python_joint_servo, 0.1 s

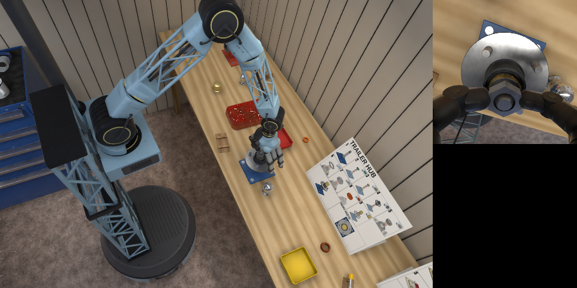R joints 4 46 -17 114 31 25 33, 619 -181 996, 0 0 -100, 21 -98 0, 30, tips 0 -28 157, 30 97 176, 0 25 159, -30 94 176. Torso joints 718. Base. Camera 73 -709 2212, 26 46 -85, 89 -45 3
arm.servo_j([0.067, 0.797, -0.304, 1.996, 0.547, 0.432, 0.571])
arm.gripper.move(0.030)
arm.move_thumb(0.000, -0.028, 0.157)
arm.move_index(0.030, 0.097, 0.176)
arm.move_middle(0.000, 0.025, 0.159)
arm.move_ring(-0.030, 0.094, 0.176)
torso.move(0.718)
base.move(0.000, 0.000, 0.000)

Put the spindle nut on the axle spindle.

arm.servo_j([-0.016, 0.823, -0.409, 1.996, 0.704, 0.467, 0.908])
arm.gripper.move(0.015)
arm.move_thumb(0.000, -0.020, 0.154)
arm.move_index(0.030, 0.098, 0.176)
arm.move_middle(0.000, 0.011, 0.153)
